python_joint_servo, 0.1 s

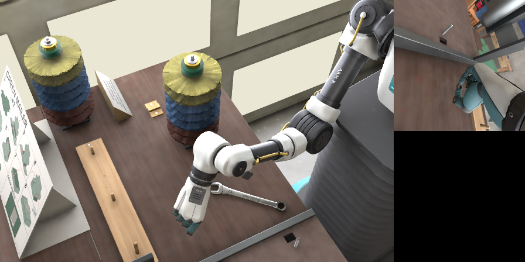R joints 40 -11 82 5 -80 -46, 640 -115 52, 19 -18 -97, 70 71 0, 5, tips 18 32 106, 18 61 108, 7 44 63, -10 42 56, -22 41 51. Torso joints 271. Base. Camera 942 383 1242, -32 -49 -81, -83 55 0
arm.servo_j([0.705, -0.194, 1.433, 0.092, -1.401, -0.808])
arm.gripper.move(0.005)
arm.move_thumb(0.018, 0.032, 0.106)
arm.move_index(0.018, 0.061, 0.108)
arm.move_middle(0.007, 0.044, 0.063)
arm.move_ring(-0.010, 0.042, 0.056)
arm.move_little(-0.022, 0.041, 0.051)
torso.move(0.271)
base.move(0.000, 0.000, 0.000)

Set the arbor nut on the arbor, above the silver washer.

arm.servo_j([0.681, -0.143, 1.653, 0.176, -1.610, -0.833])
arm.gripper.move(0.000)
arm.move_thumb(0.018, 0.036, 0.104)
arm.move_index(0.019, 0.055, 0.105)
arm.move_little(-0.021, 0.041, 0.052)
